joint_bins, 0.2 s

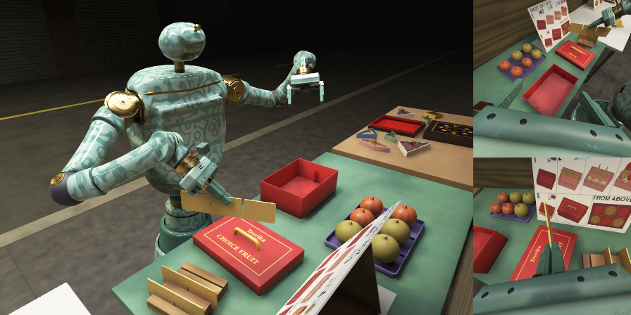R joints 50 51 -39 125 -151 81 2, 523 -178 211, 65 41 -64, 53 -85 1, 2. L joints -1 68 49 124 -102 107 -61, 367 363 348, 51 -58 -63, -82 -56 -13, 110. Torso joints 350. Base. Camera 1043 -609 637, -68 61 -41, 67 74 -1

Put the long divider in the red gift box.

149 108 113 125 133 140 115 0 128 128 128 128 128 128 128 255 128 128 128 128
